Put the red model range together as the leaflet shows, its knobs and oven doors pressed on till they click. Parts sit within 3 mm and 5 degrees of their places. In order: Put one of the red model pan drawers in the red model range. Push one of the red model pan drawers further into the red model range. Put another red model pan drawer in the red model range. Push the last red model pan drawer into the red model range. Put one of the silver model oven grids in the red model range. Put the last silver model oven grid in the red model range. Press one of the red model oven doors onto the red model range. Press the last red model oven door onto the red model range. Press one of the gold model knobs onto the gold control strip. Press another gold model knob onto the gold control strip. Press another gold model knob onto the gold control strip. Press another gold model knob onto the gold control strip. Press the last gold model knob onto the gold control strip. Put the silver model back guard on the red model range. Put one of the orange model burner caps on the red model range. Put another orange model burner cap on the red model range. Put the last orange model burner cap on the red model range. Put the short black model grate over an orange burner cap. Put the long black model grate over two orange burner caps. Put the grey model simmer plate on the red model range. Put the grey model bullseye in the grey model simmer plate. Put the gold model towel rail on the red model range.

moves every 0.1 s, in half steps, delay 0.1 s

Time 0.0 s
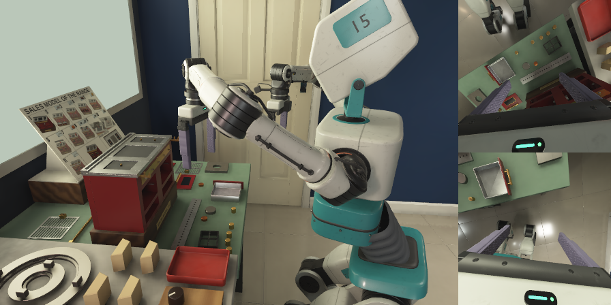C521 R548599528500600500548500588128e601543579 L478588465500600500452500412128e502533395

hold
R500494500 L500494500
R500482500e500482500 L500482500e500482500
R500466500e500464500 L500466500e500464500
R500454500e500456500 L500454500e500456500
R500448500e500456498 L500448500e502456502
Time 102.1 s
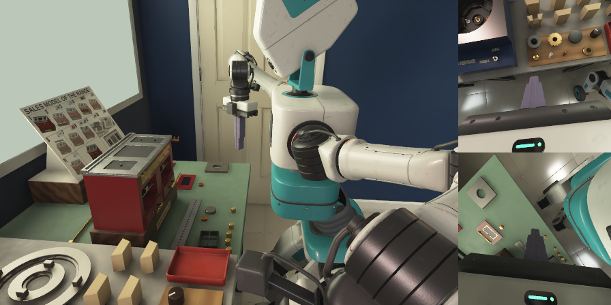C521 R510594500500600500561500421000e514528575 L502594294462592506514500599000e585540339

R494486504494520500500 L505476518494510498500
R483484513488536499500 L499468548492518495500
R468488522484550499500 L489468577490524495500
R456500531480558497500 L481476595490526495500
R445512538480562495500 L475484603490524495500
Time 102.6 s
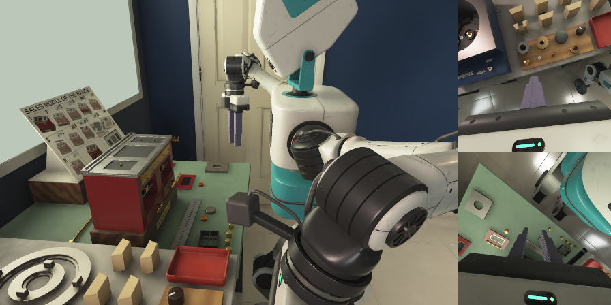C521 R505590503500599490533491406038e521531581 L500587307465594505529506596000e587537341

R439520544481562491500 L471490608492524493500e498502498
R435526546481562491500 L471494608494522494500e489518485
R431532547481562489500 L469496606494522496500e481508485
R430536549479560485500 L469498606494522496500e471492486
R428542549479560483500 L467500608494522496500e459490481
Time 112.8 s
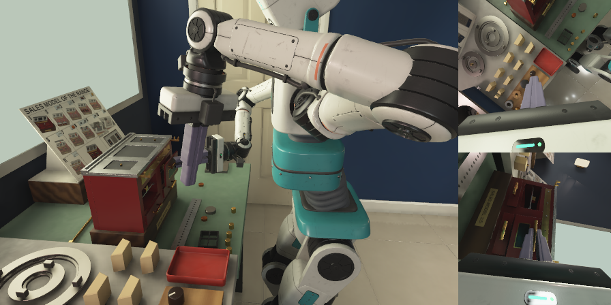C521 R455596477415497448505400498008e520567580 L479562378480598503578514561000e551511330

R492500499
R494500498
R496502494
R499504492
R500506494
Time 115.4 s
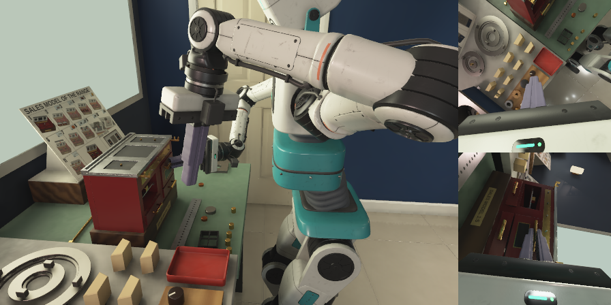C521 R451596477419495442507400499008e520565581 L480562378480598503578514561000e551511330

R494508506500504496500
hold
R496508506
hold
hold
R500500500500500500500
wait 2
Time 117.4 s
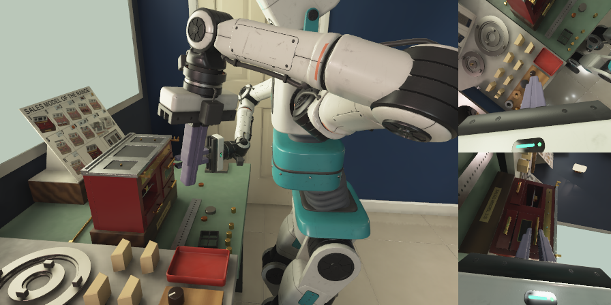C521 R457598482417497444505400498017e526565585 L479562378480598503578514561000e551511330

R512502507
hold
hold
R503498514498500498521
R508498535495502492500
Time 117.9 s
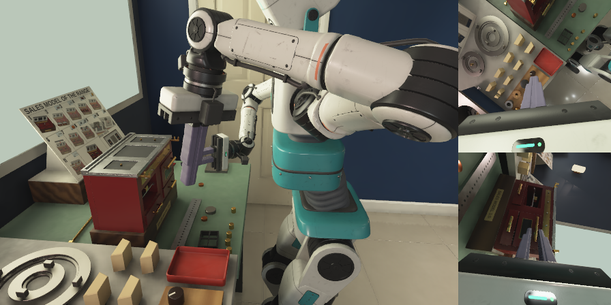C521 R460598484418497443505400498017e529565587 L479562378480598503578514561000e551511330

R514498563489504481500e548458537
R518496587486508471500e573438549
R513498605481512463500
R504500613475514458500
R492502614473518454500
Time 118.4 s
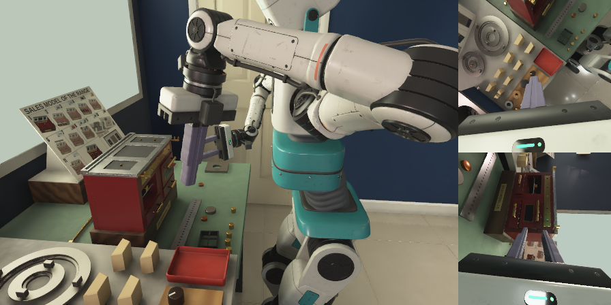C521 R464597503415509448483402510038e546552597 L479562378480598503578514561000e551511330

R484504611471522452500
R479506599473524456500
R476510587477524462500
R477508573478522466500
R478506557482520473500
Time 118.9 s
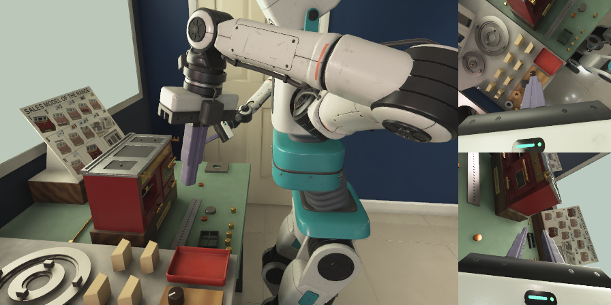C521 R460599531415533460451423540038e567540601 L479562378480598503578514561000e551511330

R481508547486520477500
R481510545486520477500
R479510545484520477500
R477512549482524475500
R472514552482528473500
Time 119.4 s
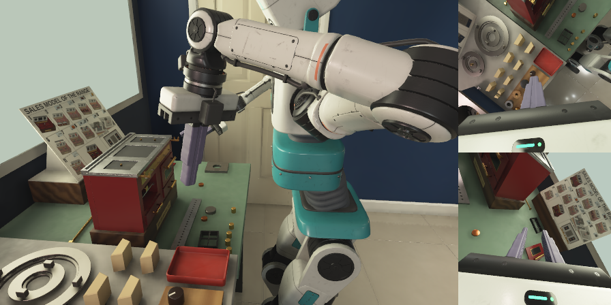C521 R454601545418548469444444561038e569539601 L479562378480598503578514561000e551511330

R468518554480534469500
R460524559476542466500
R456530561474546464500
R454534559476550466500e428498495
R454538553478554468500e418496490
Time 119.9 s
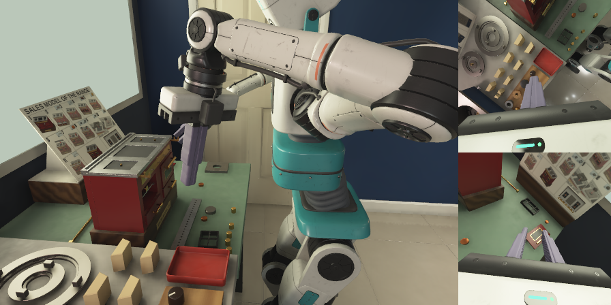C521 R444606561427566484458475587038e559539601 L479562378480598503578514561000e551511330

R453544545482556471500
R454552535484556473500
R458562521486554477500
R467560510489546481500
R480546501495532488500
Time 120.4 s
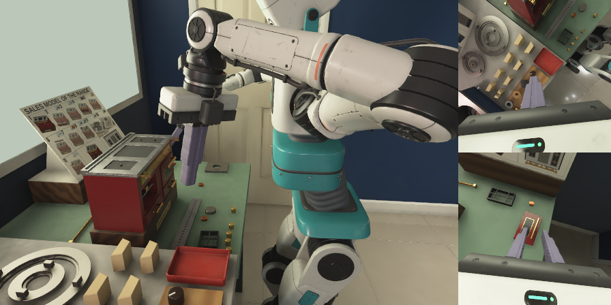C521 R431620572445583504505498600038e535541596 L479562378480598503578514561000e551511330

R490528497498518494500
R496512498
hold
R500500500
hold
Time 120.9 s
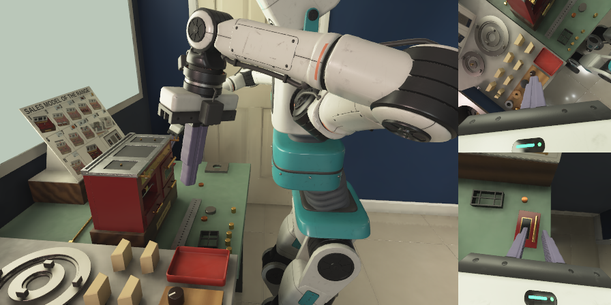C521 R428627572451587510521500598038e527544591 L479562378480598503578514561000e551511330

R498504500
R494510502
R488522503
R483534507500502500500
R480538507e477512484
R480534505e477510484
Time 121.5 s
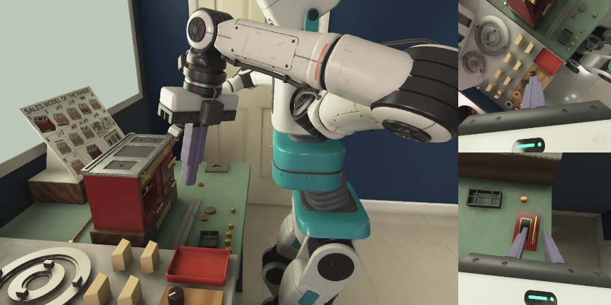C521 R425632573451587511521500598038e524546590 L479562378480598503578514561000e551511330

R484526505
R492518503
R496508500
R498502500
hold
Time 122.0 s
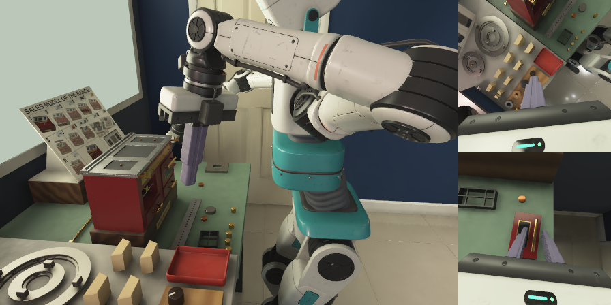C521 R422638573451587511521500598038e520548587 L479562378480598503578514561000e550512330

hold
R500500502500500500462
hold
hold
hold
hold
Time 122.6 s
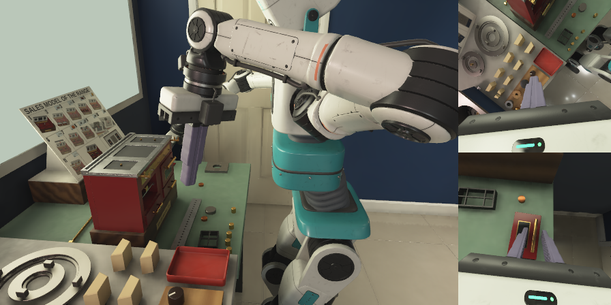C521 R422638574451587511521500598025e520548587 L479562378480598503578514561000e550512330

hold
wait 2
R500492500
R500482500
R500464498
R500454498
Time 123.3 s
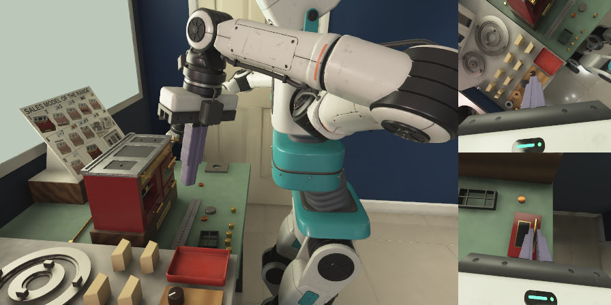C521 R422637574451587511521500598008e520548587 L479562378480598503578514561000e550512330

R500450500
R498452500
R500462500
R500474498
R500488500
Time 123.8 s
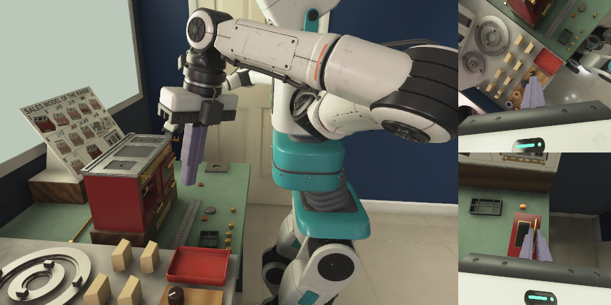C521 R422624574451587511521500598008e523543589 L479562378480598503578514561000e550512330

hold
hold
hold
B496500500
B483500500
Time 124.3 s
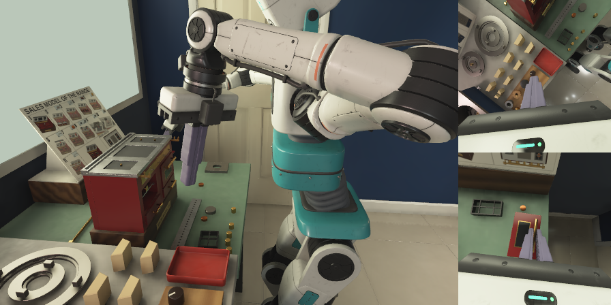C521 R422623574451587511521500598008e523543589 L479562378480598503578514561000e550512330

B468500500
B458500501
B458500501
B469500500
B486500500
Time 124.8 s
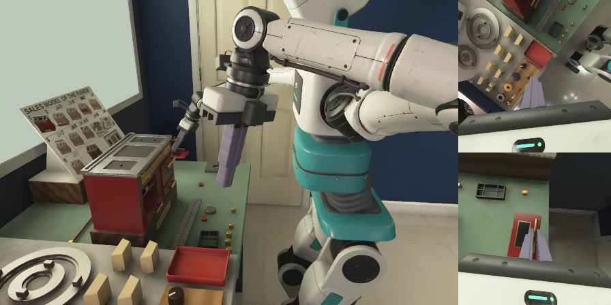C521 R440623571451586511521500598008e539543587 L498562375480598503578515561000e567512328

hold
hold
hold
hold
hold
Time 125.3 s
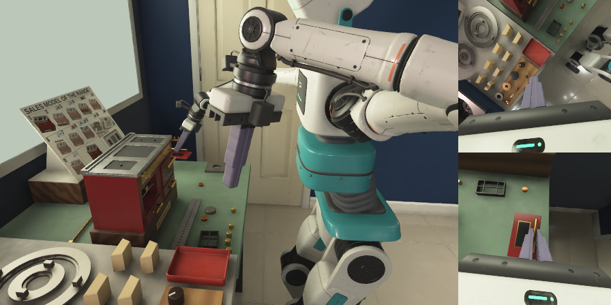C521 R441623571451587511521500598008e543543587 L499562375480598503578514561000e571512328

hold
R516498495500496502500
R537498488502490504500
R564496474505480508500
R583492454509472513500
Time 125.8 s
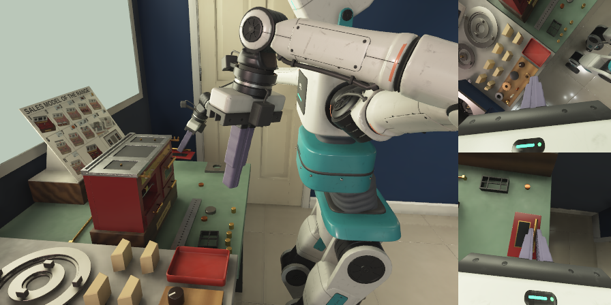C521 R447623569448585509516499599008e547543589 L499562375480598503578514561000e571512328

R587488430511466515500
R580486413513462517500
R567484400515460519500
R554482391517460521500e516506503
R544480387519462521500
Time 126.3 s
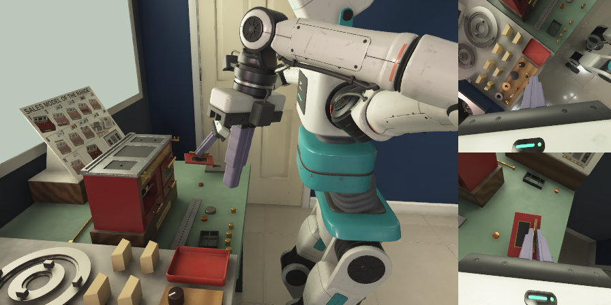C521 R468619547433574499483485597008e565543596 L500562375480598503578514561000e571512328

R534478382520462523500
R526478380522464524500
R520478377522464526500e432534469
R512476377522466526500
R506474378524468528500
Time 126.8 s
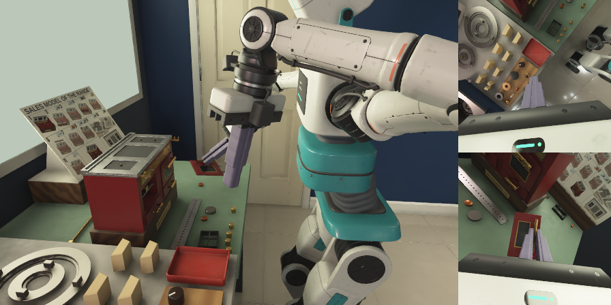C521 R477613514420559488458459581008e555550592 L499562375480598503578514561000e571511328

R504476378526470528500
R500476376526470530500e411546418
R492474377526472532500e412534406
R488474377528474532500e419528398
R484474377530474534500e431524391
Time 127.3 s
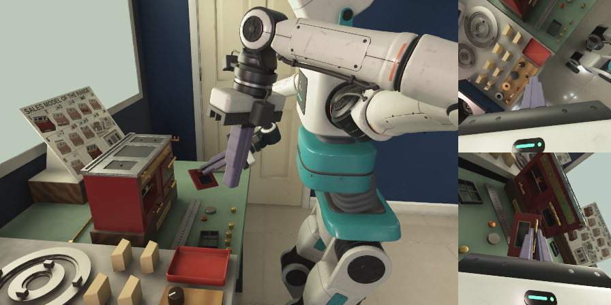C521 R476606480411539477455429554008e530563571 L499562375480598503578514561000e571511328

R478474378532476536500e439514392
R470474382533478538500e447500392
R460472387535478541500e457488397
R443474400539480545500e466480409
R427478419539484545500e475478426
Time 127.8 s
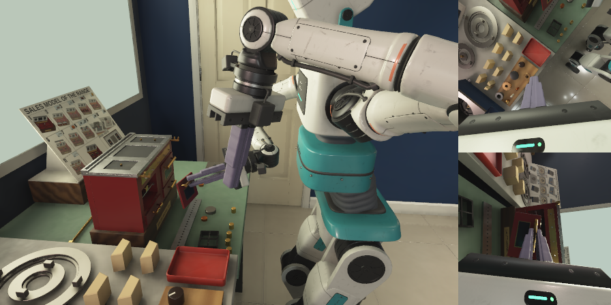C521 R468599447407513466480404518008e514565541 L500562375480598503578514561000e571511328

R425486455528488532500e483474459
R432494491513494515500e491476489
R451498507506498504500
R471500508
R488502505500500500500
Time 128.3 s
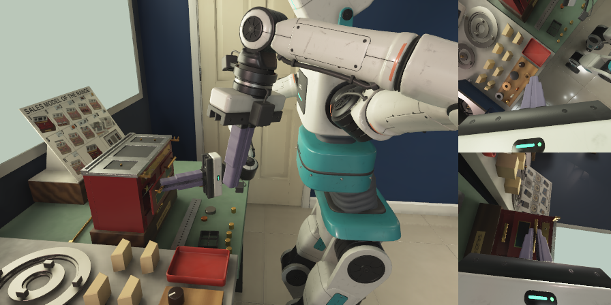C521 R451596439408500461500400500008e510560531 L499562375480598503578514561000e571511328

hold
R500500502
hold
R498500502500502502500
R498498504502506506500
R498496504501508508500
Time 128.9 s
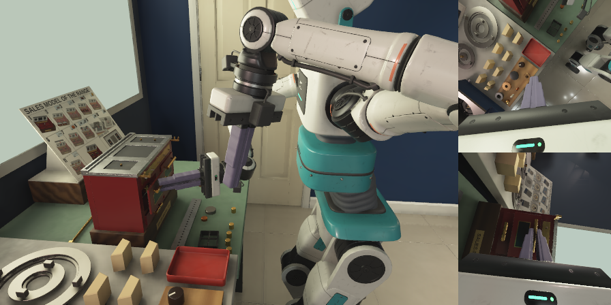C521 R450597440408500462500400500008e510560531 L499562375480598503578514561000e571511328

R496498504501508508500
R494498504500506506500
R492500501500504504500
R492500499
R496502498
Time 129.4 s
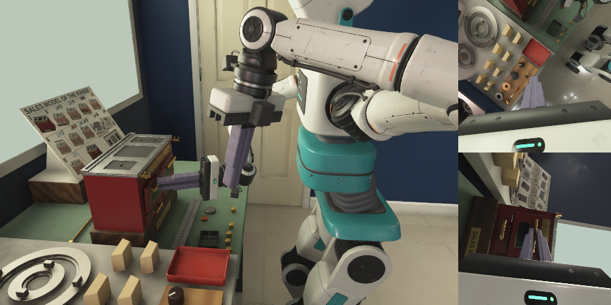C521 R448596440406495467506400499008e510563528 L499562375480598503578514561000e571511328

R496502496
R499504492
R498504494
R496502498500496500500
R494502502500490498500
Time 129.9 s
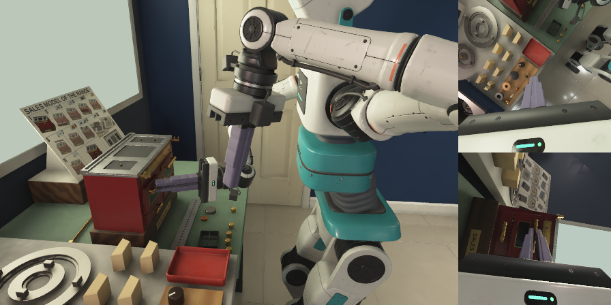C521 R448597439406494468506400499008e511564526 L500562375480598503578514561000e571511328

R494502504500492498500
R494502504500496498500
R494502504
hold
R496504502502500500500
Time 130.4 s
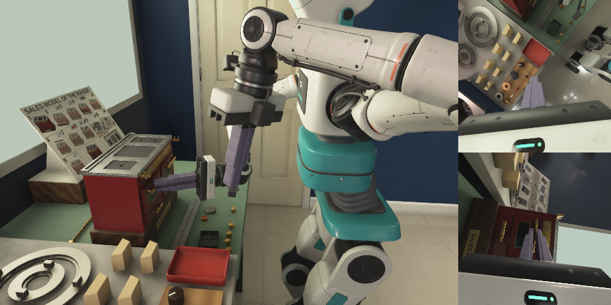C521 R447597439408495462505400500008e510561529 L500562375480598503578514561000e571511328

hold
R496504502
R490504503500500500500
R486506505
R484508505
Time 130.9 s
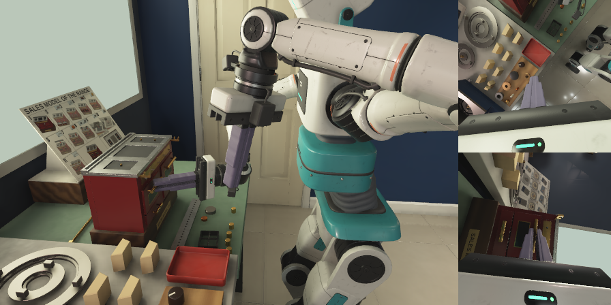C521 R446597439408495462506400500008e510561530 L500562375480598503578514561000e571511328

R478510504
R474510506
R474512506
R472512506
R470514506
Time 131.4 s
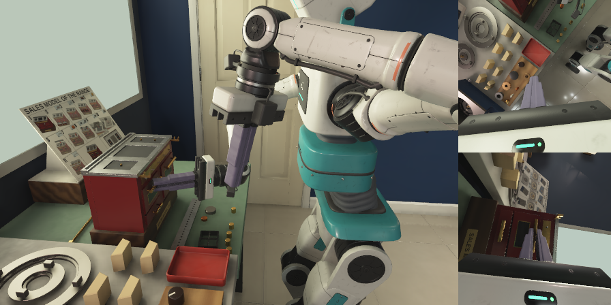C521 R446596440408494461507400500008e510562530 L500562375479598503578515561000e571511328

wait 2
R490508503500502498500
R487510507500502496500
R489510507
R493508508
hold
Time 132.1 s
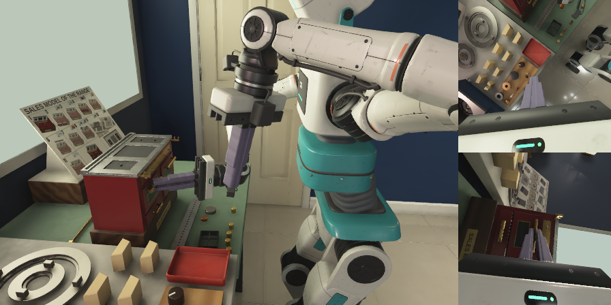C521 R446596440408494461507400500008e510562530 L500562375480598503578515561000e571511328

R495508508
hold
hold
R500500500500500500500
hold
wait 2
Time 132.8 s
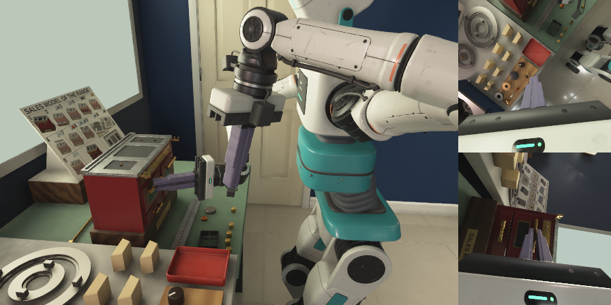C521 R446596440408494461507400500008e510562530 L499562375480598503578514561000e571511328

R500500502500500500510
R500500502500500500509
hold
hold
R500502502
R506506506500502498500
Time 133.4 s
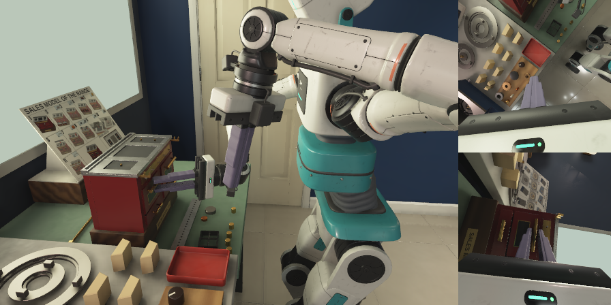C521 R446596440408494461507400500017e510562531 L500562375480598503578514561000e571511328

R517510513500504496500
R535506518
R541504519
R537504515
R525500510
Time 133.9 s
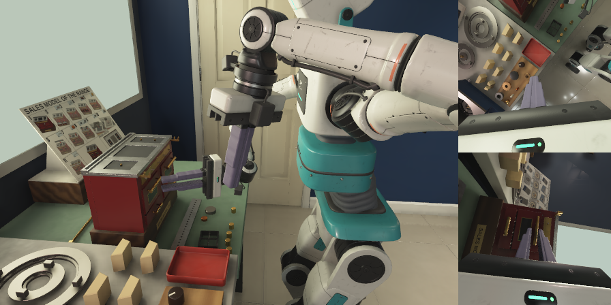C521 R452598444408496462505400499017e512563534 L500562375480598503578514561000e571511328

R512500505
hold
R500500500
Re496492498
hold
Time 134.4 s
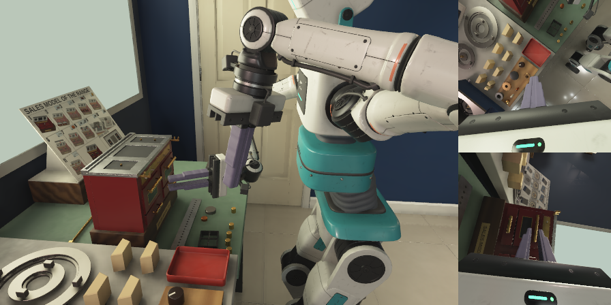C521 R456598445408496462505400499017e512564536 L499562375480598503578514561000e571511328

hold
hold
hold
L500500500502498500500
L500502500504498500500
L500502500506496500500e500516496
